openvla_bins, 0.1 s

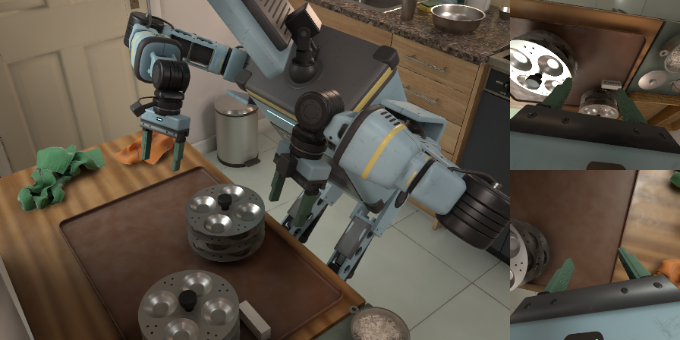R -230 -24 1172, -18 93 32, -87 -30 40, 82. L 63 73 940, -25 87 42, 50 49 -72, 80. Base. Camera 796, 0 -81 -59

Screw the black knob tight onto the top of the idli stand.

done
